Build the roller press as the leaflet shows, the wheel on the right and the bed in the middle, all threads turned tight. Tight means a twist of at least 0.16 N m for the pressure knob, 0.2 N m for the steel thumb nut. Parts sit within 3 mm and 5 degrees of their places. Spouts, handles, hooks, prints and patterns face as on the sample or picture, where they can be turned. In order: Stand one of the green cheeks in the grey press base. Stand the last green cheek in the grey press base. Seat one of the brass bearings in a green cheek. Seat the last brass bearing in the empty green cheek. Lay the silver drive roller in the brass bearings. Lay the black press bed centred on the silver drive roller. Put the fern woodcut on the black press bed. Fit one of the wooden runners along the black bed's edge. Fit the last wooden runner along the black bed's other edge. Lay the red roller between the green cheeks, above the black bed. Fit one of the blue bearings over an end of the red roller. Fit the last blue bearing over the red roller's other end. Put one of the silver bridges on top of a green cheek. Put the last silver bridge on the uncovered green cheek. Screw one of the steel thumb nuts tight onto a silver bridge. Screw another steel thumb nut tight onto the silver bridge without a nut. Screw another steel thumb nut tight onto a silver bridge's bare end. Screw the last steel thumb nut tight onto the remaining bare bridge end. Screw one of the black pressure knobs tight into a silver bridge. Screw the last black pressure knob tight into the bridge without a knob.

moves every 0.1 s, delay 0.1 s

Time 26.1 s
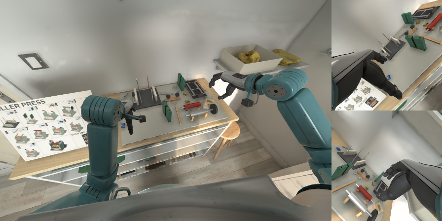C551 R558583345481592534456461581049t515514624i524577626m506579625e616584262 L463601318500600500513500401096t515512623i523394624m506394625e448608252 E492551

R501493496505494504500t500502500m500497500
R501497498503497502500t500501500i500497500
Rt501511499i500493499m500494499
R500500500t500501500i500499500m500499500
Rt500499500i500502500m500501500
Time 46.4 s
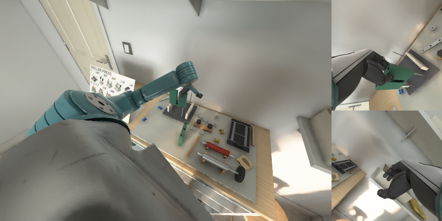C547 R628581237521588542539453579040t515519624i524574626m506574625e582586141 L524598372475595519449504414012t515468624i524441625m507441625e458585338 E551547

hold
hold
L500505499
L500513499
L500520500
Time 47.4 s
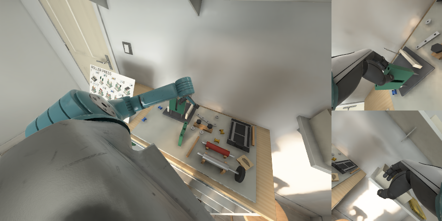C547 R628581237521588542539453579040t515519624i524574626m506574625e582586141 L524616371475595519449504414012t515468624i524441625m507441625e453589334 E551547

L500523500e497506494
L500520500e498506495
L500514499e499504496
L500510499e499502497
Le500501499
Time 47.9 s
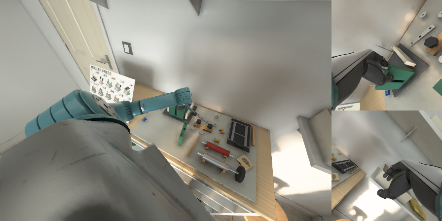C547 R627581237521588542539453579040t515519624i524574626m506574625e582586141 L524625371475595519449504414012t515468624i524441625m507441625e452591331 E551547

L500501500
hold
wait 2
L500500500500499500500t501487496i499506498m499507497
Lt499500500i500501500m500501500
Lt500501500i500499500m500499500
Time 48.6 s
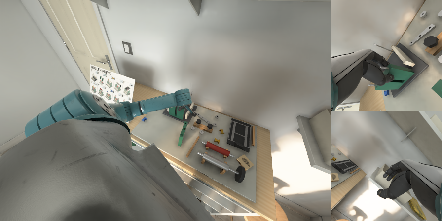C547 R627581237521588542539453579040t515519624i524574626m506574625e582586141 L524626372475595519450504414013t515469624i524441625m506441625e451592331 E551547

Lt500501500i500498500m500498500
L500500499t500501500i500497500m500498500
Lt500502500i500497500m500497500
L500498500t500506500i500493500m500493500
L500497500t500504500
L500494500
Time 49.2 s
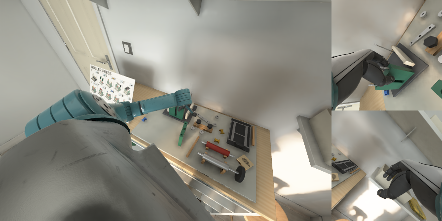C547 R627581237521588542539453579040t515519624i524574626m506574625e582586141 L524626371475595519450504413022t515473625i524436625m507436626e452592331 E551547

L500492500
L500489500
L500487500
L500488500
L500491500
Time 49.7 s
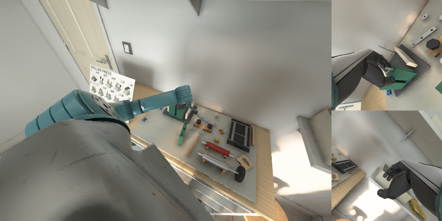C547 R627581237521588542539453579040t515519624i524574626m506574625e582586141 L524620371475595519450504414029t515475624i524432625m507431626e452590333 E551547

L500495500
hold
hold
hold
hold
L500489500t500503500i500497500m500497500
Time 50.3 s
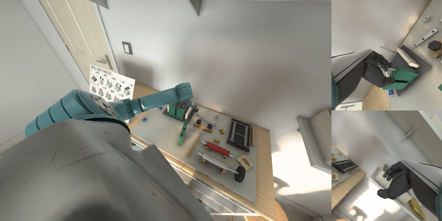C547 R627581237521588542539453579040t515519624i524574626m506574625e582586141 L524619371475595519450504413029t515475624i524432625m507431626e453590333 E551547

L500478499500502500500
L500473494499509499500t500502500
L500476486497516498500
L500487480496524497500
L500500476495529496500
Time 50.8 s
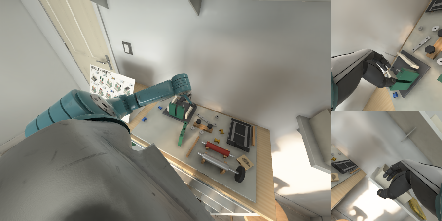C547 R627581237521588542539453579040t515519624i524574626m506574625e582586141 L524608368481596520437504423034t515478624i524429625m507429626e450587335 E551547

L501507474494531496500e463483499
L501508474493532497500e467480500
L501508475492532497500
L501509475492532498500
L502509475492532499500
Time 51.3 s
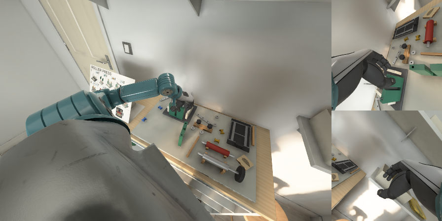C547 R628581238521588542539453579040t515519624i524574626m506574625e582586142 L525612354497599515405502470034t515478624i524429625m507429626e434578335 E551547

L502508475493532500500
L502508477493531501500
L502508478493529501500
L503510481494524501500
L502512485496519501500
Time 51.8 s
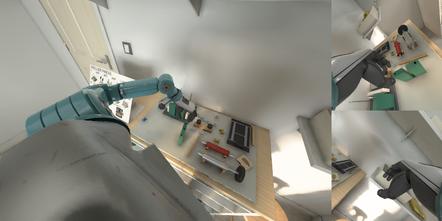C547 R627581237521588542539453579040t515519624i524574626m506574625e582586141 L526616341501600503403500524034t515478624i524429625m507429626e432573337 E551547

L501514491497512501500
L500514497
L500509499
hold
hold
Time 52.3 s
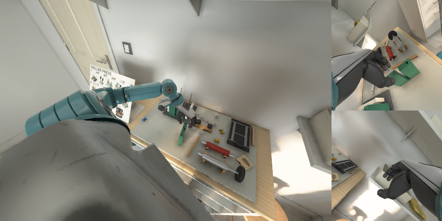C547 R628581237521588542539453579040t515519624i524574626m506574625e582586141 L527622338500600500407500538034t515478624i524429625m507429626e435577337 E551547

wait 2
L500510501
L501518501501501501500
L501520500
L501516500500500500500
L500510500
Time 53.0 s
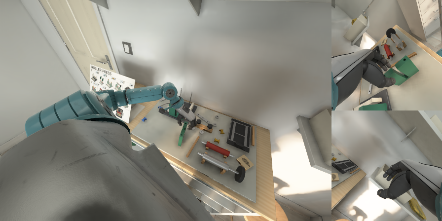C547 R628581237521588542539453579040t515519624i524574626m506574625e582586141 L527627338499600500408499539034t515478624i524429625m507429626e436580336 E551547

hold
hold
hold
Lt500494500i500505500m500506500
hold
Lt500494500i500506500m500506500
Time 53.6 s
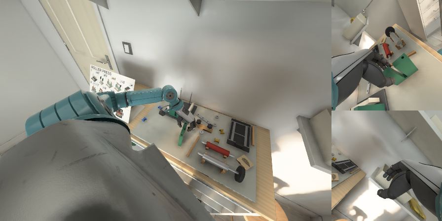C547 R628581237521588542539453579040t515519624i524574626m506574625e582586141 L527630338499600500408499538026t515473624i524432626m507433626e436580335 E551547

Lt500495500i500506500m500506500
Lt500496500i500506500m500506500
Lt500496500i500506500m500506500
Lt500498500i500506500m500501499
Lt500494498i499503499m500503498
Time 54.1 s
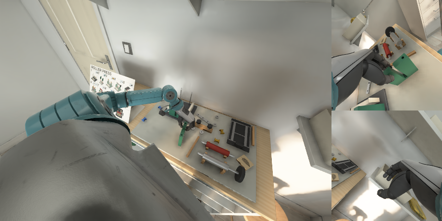C547 R628581238521588542539453579040t515519624i524574626m506574625e582586142 L527630338500600500408500538015t515470625i524439626m507439626e436580335 E551547

Lt501484495i498506497m499507496
Lt503475490i497511495m499512495
Lt503475490i498512495m499513494
Lt503475490i498513495
hold
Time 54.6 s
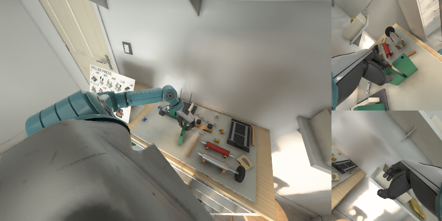C547 R628581237521588542539453579040t515519624i524574626m506574625e582586141 L527630338499600500408499538012t515467624i524440625m507440625e436580335 E551547

hold
L500489500
L500478500
L500466500
L500459500
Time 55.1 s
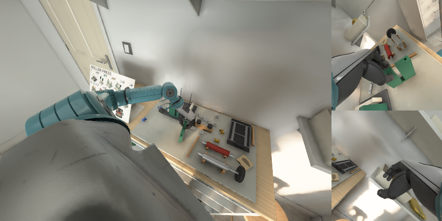C547 R627581237521588542539453579040t515519624i524574626m506574625e582586141 L527625338499600500408499538012t515467624i524440625m507440625e436579336 E551547

L500450500
L500446500
L500445502500499500500
L500448506499497500500
L501460516499491500500
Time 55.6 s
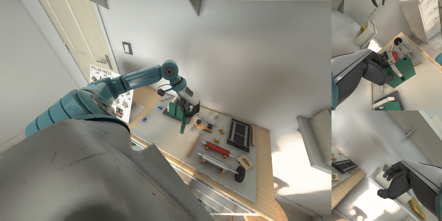C547 R628581237521588542539453579040t515519624i524574626m506574625e582586141 L527598338500600501407500537012t515467624i524440625m507440625e437570342 E551547

L502475526498485501500
L502488531498482501500
L502495532498481500500
L502497533498481500500
L502497533498482500500
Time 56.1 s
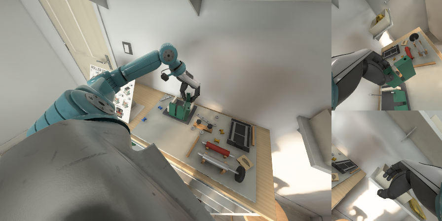C547 R627581237521588542539453579040t515519624i524574626m506574625e582586141 L528589352499600497400500509012t515467624i524440625m507440625e439565344 E551547

L502497532498482500500
L502497531498481500500
L502497531498481499500
L502497532498482499500
L502497532499482499500
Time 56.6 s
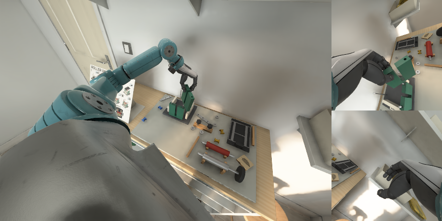C547 R627581237521588542539453579040t515519624i524574626m506574625e582586141 L529588370502600493403500476012t515467624i524440625m507440625e441565345 E551547

L502497532499481500500t502475490m499512495
L502497532499481499500
L502497531498482499500
L501496531498482499500
L501496531499482499500
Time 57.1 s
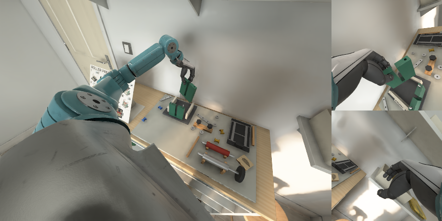C547 R628581237521588542539453579040t515519624i524574626m506574625e582586141 L530587386505599491417499445012t515467624i524440625m507440625e447565347 E551547

L502497532499481498500
L502497531499482498500
L502497530499483498500
L502498527499484499500
L501502523500486499500
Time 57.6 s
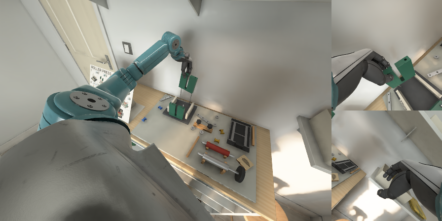C547 R627581237521588542539453579040t515519624i524574626m506574625e582586141 L531587403511599491439499421012t515467624i524440625m507440625e455565348 E551547

L501504518500489499500
L501508510500494499500
L500509503
L499507500500499500500
hold
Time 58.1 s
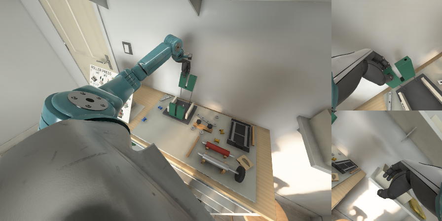C547 R627581237521588542539453579040t515519624i524574626m506574625e582586141 L532591409513599492450499413012t515467624i524440625m507440625e460565348 E551547

hold
hold
hold
hold
L500500499500500496500
L501501499500500494500
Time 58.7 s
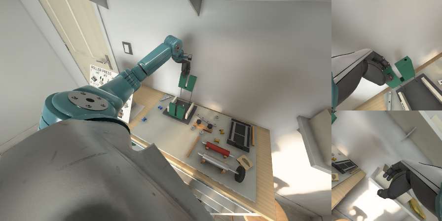C547 R627581237521588542539453579040t515519624i524574626m506574625e582586141 L532591410513599492451499413012t515467624i524440625m507440625e460566348 E551547

L500501500500499494500
L500500500500499495500
hold
hold
L500498500500500499500
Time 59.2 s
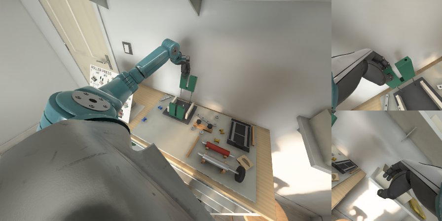C547 R627581237521588542539453579040t515519624i524574626m506574625e582586141 L532592409521597492451504413012t515467624i524440625m507440625e457568347 E551547

hold
hold
hold
L499500500
L499503500
L499504500
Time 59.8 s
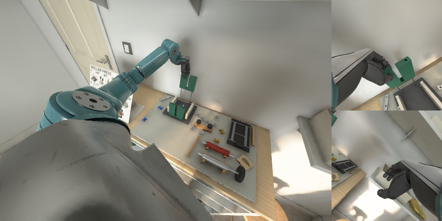C547 R627581237521588542539453579040t515519624i524574626m506574625e582586141 L532593410522597492451504413012t514467624i524440625m507440625e457568347 E551547

L500504500
L500504500
L500504499
L500504499
L500503500t503475490m499511496
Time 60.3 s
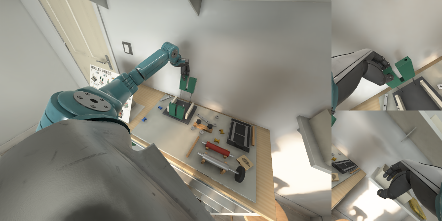C547 R627581237521588542539453579040t515519624i524574626m506574625e582586141 L532596409522597492451504413012t514467624i524440625m507440625e456569347 E551547

L499503500
L499504500
L500504500
L500503499
L501502499
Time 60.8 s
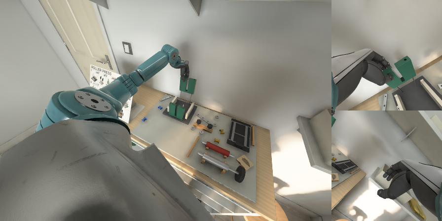C547 R628581237521588542539453579040t515519624i524574626m506574625e582586141 L532598410522597492452504413012t514467624i524440625m506440626e456570346 E551547

L501498499
hold
hold
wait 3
L502499499
L503499498500501499500
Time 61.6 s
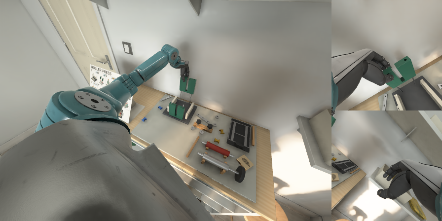C547 R628581237521588542539453579040t515519624i524574626m506574625e582586141 L532598410522597492451504413012t514467624i524440625m506440626e456570346 E551547

L503499499499500499500
L501500500499498500500
hold
L499500500500501500500
L499501500500503500500
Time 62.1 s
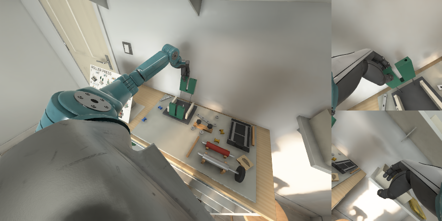C547 R628581237521588542539453579040t515519624i524574626m506574625e582586141 L533597410522597492453504412012t514467624i524440625m506440626e457570346 E551547

L498501499
L499500499500499500500
L500500499499496500500
L500500500499498500500
L501500500500501500500
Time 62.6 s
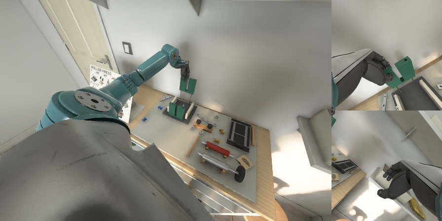C547 R628581237521588542539453579040t515519624i524574626m506574625e582586141 L532597409522597492453504412012t514467624i524440625m506440626e456570346 E551547

hold
hold
L501500499500501499500
hold
L502499500499500500500
